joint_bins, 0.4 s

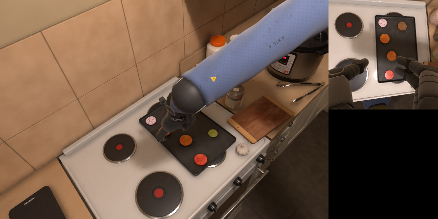R joints 138 14 -133 112 -57 15 -84, 774 -80 1105, 31 -15 -94, -15 -98 10, 69, tips 0 -51 176, 15 41 171, -15 41 171. Torso joints 652. Base. Camera 370 253 1836, 52 -39 -76, -68 -73 -10

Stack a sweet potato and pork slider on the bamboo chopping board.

93 155 135 108 121 142 83 100 128 131 126 128 127 128 128 127 128 128 128 128 128
